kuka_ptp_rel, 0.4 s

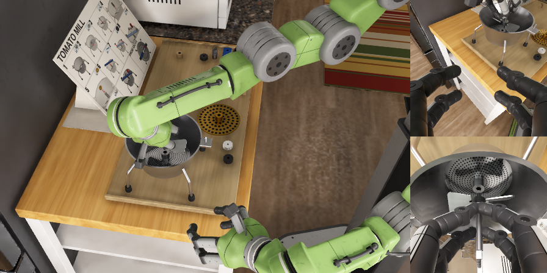R joints -18 49 35 5 32 -144 95, 599 -130 165, -22 -48 -85, 91 -42 0, 0, tips 18 -5 145, 18 5 145, -18 10 146, -18 -10 146. L joints 23 -11 52 80 104 -130 75, 535 168 221, 38 -72 -58, -88 -47 0, 44, tips 18 30 146, 18 -30 146, -18 -30 146, -18 30 146. Torso joints 835. Base. Camera 629 595 1003, -12 -64 -76, -98 19 0

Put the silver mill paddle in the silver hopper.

R: PTP_REL {A1 0.67, A2 3.14, A3 -3.86, A4 -0.46, A5 0.80, A6 1.42, A7 1.10}
L: GRIP(44.5)
